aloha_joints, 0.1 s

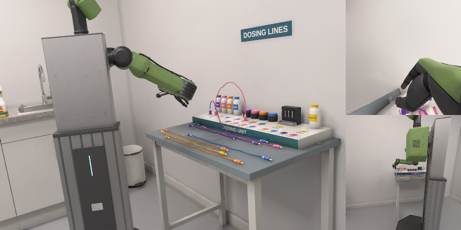R joints -9 58 116 -78 46, 453 -508 924, 4 -52 -85, 86 -42 29, 11, tips 15 28 124, 15 66 125, 6 44 74, -10 40 66. Torso joints 696. Base. Camera -1343 -259 1220, 98 -9 -19, -10 -99 -9
[-0.153, 1.014, 2.029, -1.356, 0.812, 0.12, 0.015, 0.028, 0.124, 0.015, 0.066, 0.125, 0.006, 0.044, 0.074, -0.010, 0.040, 0.066, 0.696, 0.000, 0.000, 0.000]

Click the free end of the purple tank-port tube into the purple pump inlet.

[-0.152, 1.013, 2.024, -1.352, 0.811, 0.12, 0.015, 0.028, 0.124, 0.015, 0.066, 0.125, 0.006, 0.044, 0.074, -0.010, 0.040, 0.066, 0.696, -0.001, 0.000, -0.034]
